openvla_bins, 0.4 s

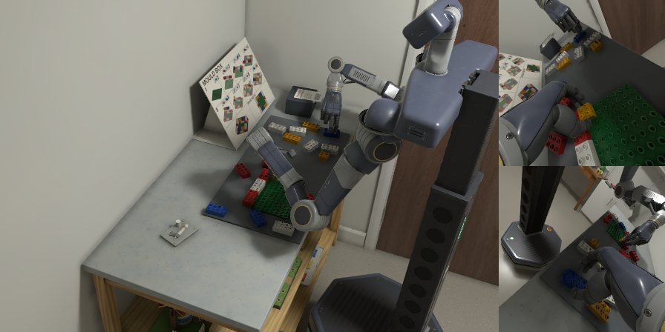R 330 -155 2190, -3 79 61, -18 60 -78, 39, tips 15 20 125, 24 73 126, 6 74 125, -10 40 66, -22 39 59. L 88 23 1966, -2 79 61, -40 55 -73, 26, tips 15 -26 124, 24 -67 126, 6 -67 125, -10 -43 56, -22 -42 51. Base. Camera 1269, 3 -79 -62

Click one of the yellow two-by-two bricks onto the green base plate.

128 128 128 128 128 128 102 128 128 128 128 128 128 128 128 128 128 128 128 128 128 128 127 131 127 128 128 128 30 129 124 126 128 131 127 128 129 127 128 128 128 128 128 128 128 128 128
